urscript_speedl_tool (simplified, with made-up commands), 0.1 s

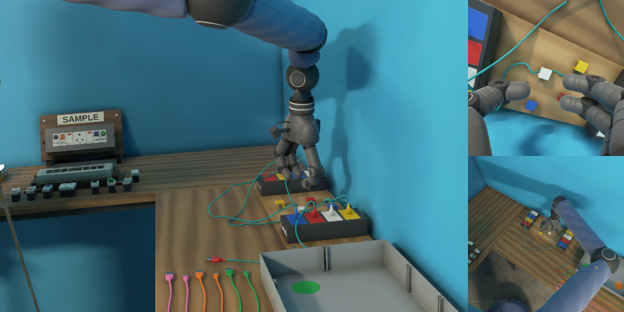R 131 443 1472, -5 99 11, -44 -12 89, 38, tips 0 -31 159, 15 29 160, -15 29 160. Base. Camera 537, -2 24 97, 100 6 0

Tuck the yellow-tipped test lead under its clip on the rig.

speedl(in_tool([-0.007, -0.057, 0.007, -0.04, -0.03, 1.65]), a=5)
rq_move(190)
set_thumb([0.000, 0.000, 0.000])
set_index([0.000, 0.000, 0.000])
set_middle([0.000, 0.000, 0.000])
set_base([0.000, 0.000, 0.00])
